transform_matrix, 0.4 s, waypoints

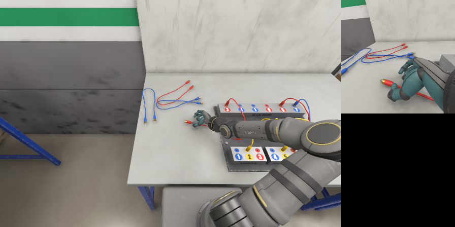R 500 44 23, 16 73 -67, 98 -21 0, 18, tips 14 18 90, 14 61 91, 5 36 62. Base. Head 0 50. Camera 16 158 653, 64 0 -77, 0 -100 0
matrix: 0.144 0.977 0.156 0.500 0.655 -0.212 0.726 0.044 0.742 -0.002 -0.670 0.023; gripper: 0.018; thumb: 0.014 0.018 0.090; index: 0.014 0.061 0.091; middle: 0.005 0.036 0.062
base: 0.000 0.000 0.000
head: 0.001 0.873

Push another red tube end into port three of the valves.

matrix: 0.144 0.978 0.154 0.506 0.656 -0.210 0.725 0.064 0.741 -0.003 -0.672 -0.002; gripper: 0.019; index: 0.014 0.062 0.091
